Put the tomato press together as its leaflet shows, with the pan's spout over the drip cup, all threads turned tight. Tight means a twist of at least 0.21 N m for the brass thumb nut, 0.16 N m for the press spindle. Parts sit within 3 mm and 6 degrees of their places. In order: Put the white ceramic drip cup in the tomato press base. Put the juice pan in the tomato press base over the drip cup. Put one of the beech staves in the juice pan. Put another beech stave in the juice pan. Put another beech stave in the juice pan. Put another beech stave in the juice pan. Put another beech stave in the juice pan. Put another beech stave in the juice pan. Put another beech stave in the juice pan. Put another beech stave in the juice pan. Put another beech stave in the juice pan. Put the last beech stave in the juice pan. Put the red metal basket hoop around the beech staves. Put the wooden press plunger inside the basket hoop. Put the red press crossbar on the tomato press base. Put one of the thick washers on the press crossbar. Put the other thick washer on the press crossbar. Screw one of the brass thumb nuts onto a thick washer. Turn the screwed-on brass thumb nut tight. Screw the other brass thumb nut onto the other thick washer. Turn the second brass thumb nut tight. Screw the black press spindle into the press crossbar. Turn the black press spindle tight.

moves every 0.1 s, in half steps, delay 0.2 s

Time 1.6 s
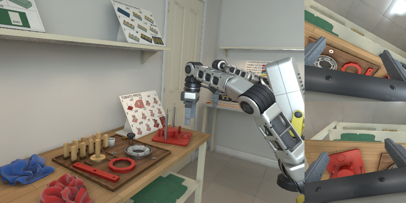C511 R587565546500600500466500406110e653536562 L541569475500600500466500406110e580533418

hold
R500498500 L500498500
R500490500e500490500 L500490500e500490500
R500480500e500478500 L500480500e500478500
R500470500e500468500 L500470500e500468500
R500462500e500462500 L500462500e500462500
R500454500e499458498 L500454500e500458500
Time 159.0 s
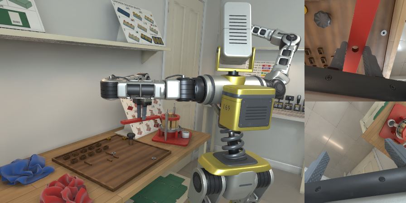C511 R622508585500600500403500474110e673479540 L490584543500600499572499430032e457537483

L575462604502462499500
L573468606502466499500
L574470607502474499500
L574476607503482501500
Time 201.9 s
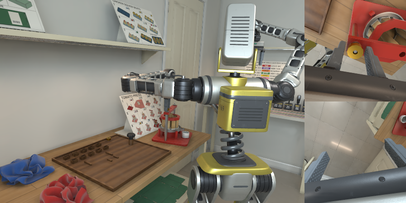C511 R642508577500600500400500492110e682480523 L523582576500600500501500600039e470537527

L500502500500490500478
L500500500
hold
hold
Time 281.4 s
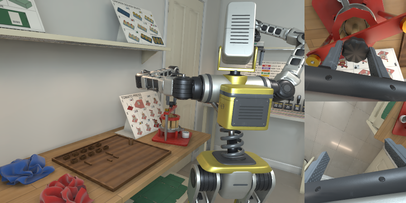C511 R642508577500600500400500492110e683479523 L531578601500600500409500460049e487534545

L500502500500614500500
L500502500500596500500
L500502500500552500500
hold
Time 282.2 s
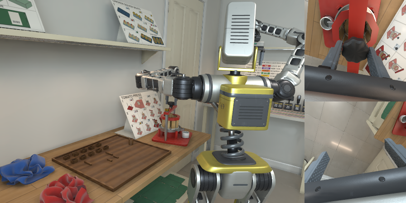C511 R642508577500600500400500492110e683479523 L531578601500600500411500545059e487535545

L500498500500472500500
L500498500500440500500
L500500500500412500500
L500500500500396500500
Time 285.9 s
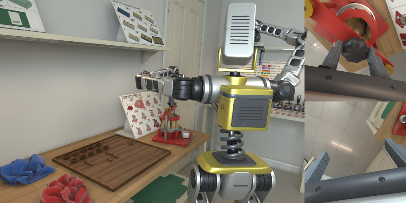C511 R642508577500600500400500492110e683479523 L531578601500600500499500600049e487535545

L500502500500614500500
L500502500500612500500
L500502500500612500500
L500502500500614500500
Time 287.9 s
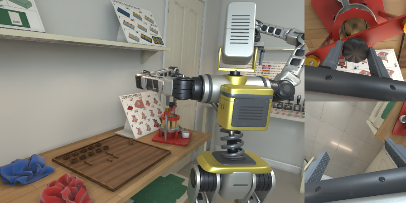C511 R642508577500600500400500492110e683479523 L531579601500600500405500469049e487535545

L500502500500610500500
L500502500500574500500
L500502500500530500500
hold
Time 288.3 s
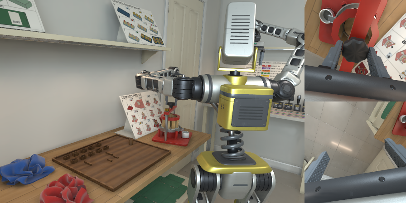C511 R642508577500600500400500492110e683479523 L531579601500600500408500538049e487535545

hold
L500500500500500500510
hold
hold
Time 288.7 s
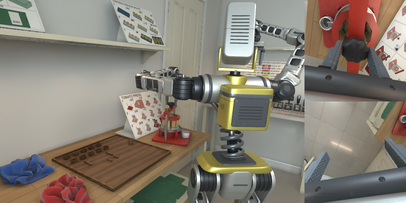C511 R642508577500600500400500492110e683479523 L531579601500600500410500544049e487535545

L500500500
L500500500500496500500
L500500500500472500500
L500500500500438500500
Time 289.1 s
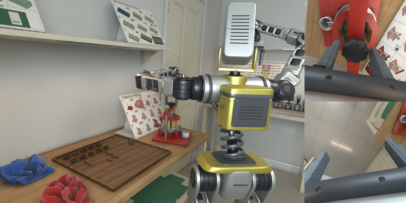C511 R642508577500600500400500492110e683479523 L531579601500600500410500544059e487535545

L500500500500410500500
L500500500500394500500
L500500500500388500500
L500500500500386500500
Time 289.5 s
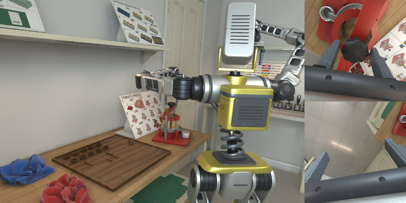C511 R642508577500600500400500492110e683479523 L531579601500600500400500493059e487535545

L500500500500384500500e498496501
L500500500502384499500
L500500500502384499500
L500500500500384500500
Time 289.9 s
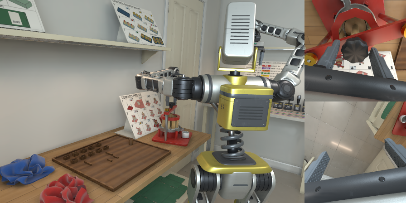C511 R642508577500600500400500492110e683479523 L531579601500600500441500419059e487535545

L500500500500384500500
L500500500500384500500
L500500500500384500500
L500500500500384500500
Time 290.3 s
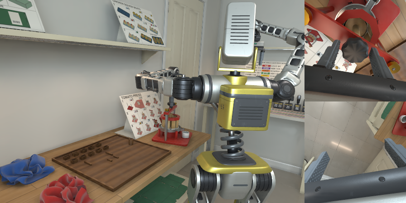C511 R642508577500600500400500492110e683479523 L531579601500600500535500407059e487536545

L500500500500386500500
L500500500500386500500e497496499
L500500500500384500500
L500500500500384500500
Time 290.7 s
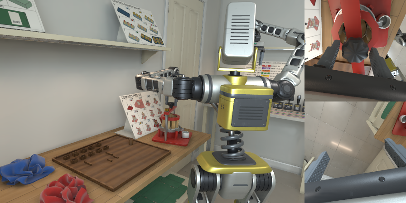C511 R642508577500600500400500492110e683479523 L531579601500600500590500457059e487536545

L500500500500384500500
L500500500500384500500
L500500500500384500500
L500500500500388500500
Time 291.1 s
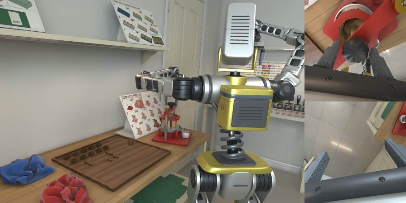C511 R642508577500600500400500492110e683479523 L531579601500600500590500543059e487536545

L500500500500424500500
L500500500500470500479
hold
hold
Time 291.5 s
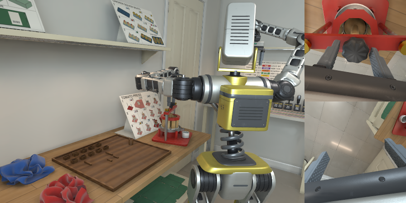C511 R642508577500600500400500492110e683479523 L531579601500600500544500590059e487536545

hold
L500500500500504500500
L500500500500528500500
L500500500500562500500
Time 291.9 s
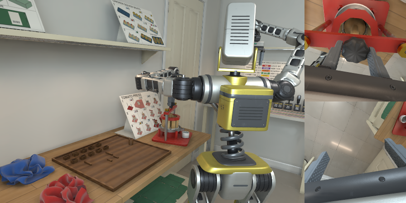C511 R642508577500600500400500492110e683479523 L531579601500600500544500590049e487536545

L500502500500590500500
L500502500500606500500
L500502500500612500500
L500502500500614500500
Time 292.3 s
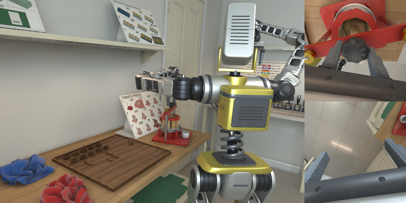C511 R642508577500600500400500492110e683479523 L531579601500600500583500556049e487536545

L500502500500616500500
L500502500500616500500
L500502500500616500500e498492501
L500502500500616500500
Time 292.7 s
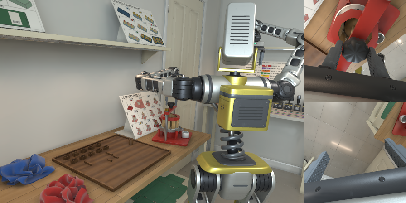C511 R642508577500600500400500492110e683479523 L531579601500600500596500472049e487536545

L500502500500616500500
L500502500500616500500
L500502500500616500500
L500502500500616500500
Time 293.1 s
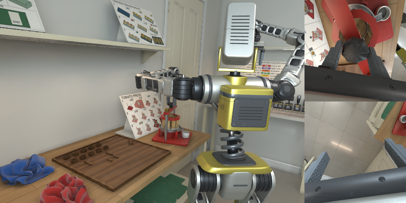C511 R642508577500600500400500492110e683479523 L531579601500600500540500408049e487535545

L500502500500616500500
L500502500500616500500
L500502500500616500500
L500502500500616500500
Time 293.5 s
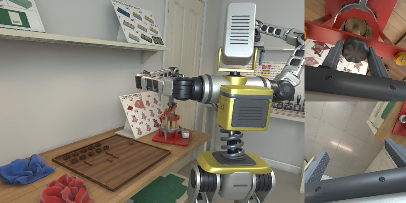C511 R642508577500600500400500492110e683479523 L531580601500600500454500411049e487535545

L500502500500616500500
L500502500500616500500
L500502500500616500500
L500502500500612500500
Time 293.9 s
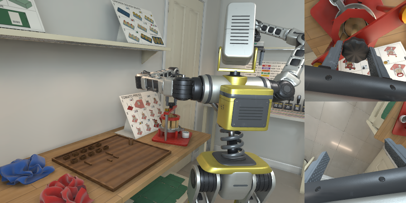C511 R642508577500600500400500492110e683479523 L531580601500600500402500479049e487535545

L500502500500576500500
L500502500500530500500
hold
hold
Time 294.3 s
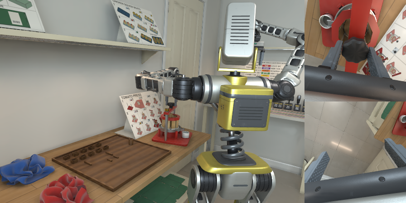C511 R642508577500600500400500492110e683479523 L531580601500600500410500544049e487535545

L500500500500500500510
hold
hold
L500500500
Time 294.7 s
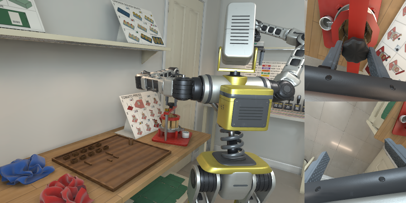C511 R642508577500600500400500492110e683479523 L531580601500600500410500544059e487535545

L500500500500486500500
L500500500500454500500
L500500500500424500500
L500500500500402500500
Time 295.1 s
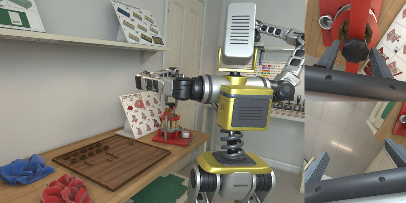C511 R642508577500600500400500492110e683479523 L531580601500600500405500530059e487536545

L500500500500390500500e498496501
L500500500500386500500
L500500500500384500500
L500500500500384500500
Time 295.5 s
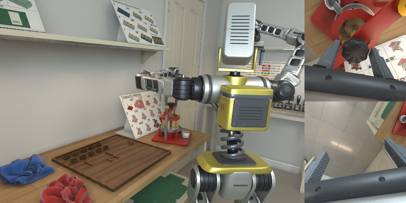C511 R642508577500600500400500492110e683479523 L531580601500600500412500452059e487535545

L500500500500384500500
L500500500500384500500
L500500500500384500500
L500500500500384500500
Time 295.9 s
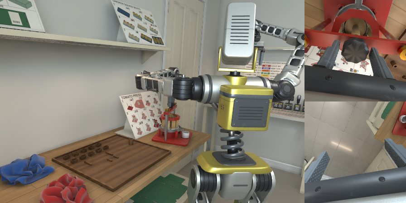C511 R642508577500600500400500492110e683479523 L531580601500600500481500402059e487536545

L500500500500386500500
L500500500500386500500
L500500500501384502500e496494498
L500500500501384502500
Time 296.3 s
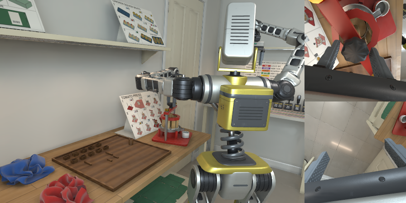C511 R642508577500600500400500492110e683479523 L531580601500600500563499423059e487536545

L500500500500384500500
L500500500500384500500
L500500500500384500500
L502500499500384500500
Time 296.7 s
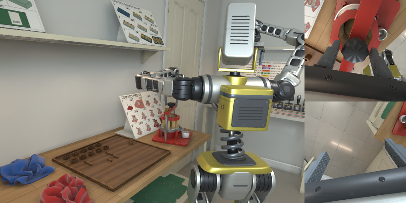C511 R642508577500600500400500492110e683479523 L531580601500600500600500500059e487536545

L500500500500384500500
L500500500500386500500
L500500500500404500500
L500500500500448500500
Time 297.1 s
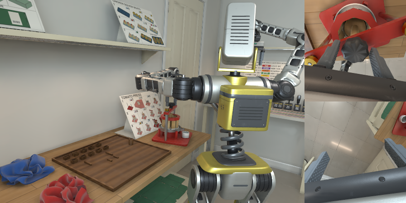C511 R642508577500600500400500492110e683479523 L531580601500600500564500577059e487536545

L500500500500484500479
hold
hold
hold
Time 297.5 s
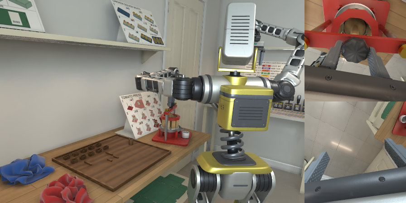C511 R642508577500600500400500492110e683479523 L531580601500600500544500590049e487537545

L500500500500512500500
L500500500500542500500
L500500500500572500500
L500500500500594500500
L500500500500606500500
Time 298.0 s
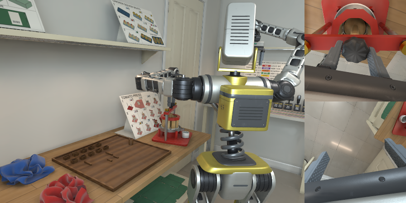C511 R642508577500600500400500492110e683479523 L531580601500600500562500578049e487537545

L500500500500608500500
L500500500500608500500
L500500500500610500500
L500500500500610500500
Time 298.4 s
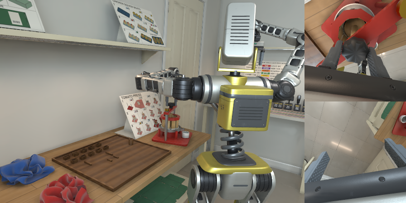C511 R642508577500600500400500492110e683479523 L531580601500600500599500511049e487536545

L500500500500610500500
L501502502500610500500
L501502502500610500500e497490499
L501502502500610500500
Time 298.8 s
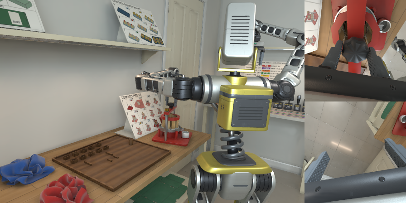C511 R642508577500600500400500492110e683479523 L531580601500600500567500426049e487536545

L502502499500608500500
L502502499500608500500
L502502499500610500500
L502502499500610500500
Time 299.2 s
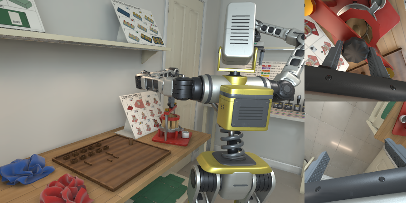C511 R642508577500600500400500492110e683479523 L531580601500600500491500400049e486535545

L502502499500610500500
L502502499500602500500
L502502499500580500500
L502500499500562500500
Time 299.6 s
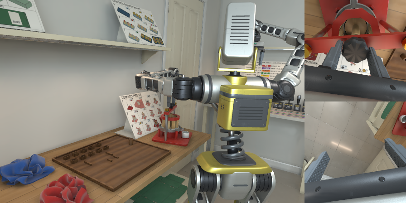C511 R642508577500600500400500492110e683479523 L531580601500600500422500438049e486535545

L502500499500556500500
L502500499500556500500
L502500499500556500500
L501500497500546500500
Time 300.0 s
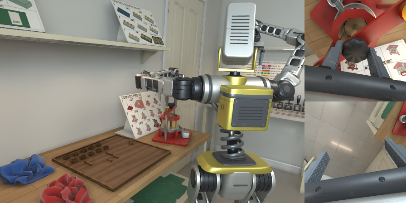C511 R642508577500600500400500492110e683479523 L531581601500600500404500473049e486535545

L501500497500526500500
hold
L500500500
hold
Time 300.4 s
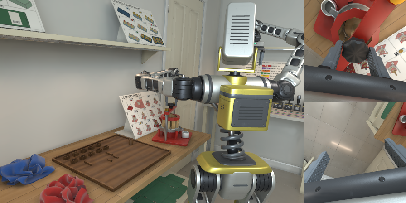C511 R642508577500600500400500492110e683479523 L531581601500600500400500497049e486535544

L500500500500506500510
hold
hold
hold
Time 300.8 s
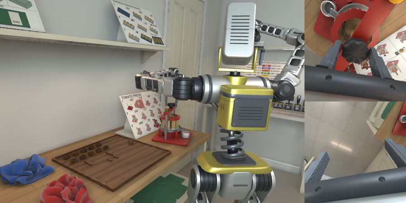C511 R642508577500600500400500492110e683479523 L531581601500600500400500498059e486535544

hold
hold
L500492500
L500474500
L500454496
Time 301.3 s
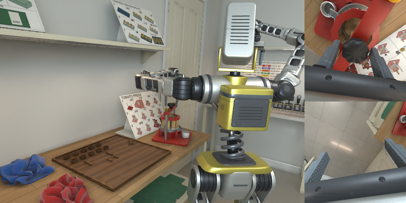C511 R642508577500600500400500492110e683479523 L531580600500600500400500499059e486535544

L500436481
L501432460e482462483
L502444429e465460465
L501460401e456472454
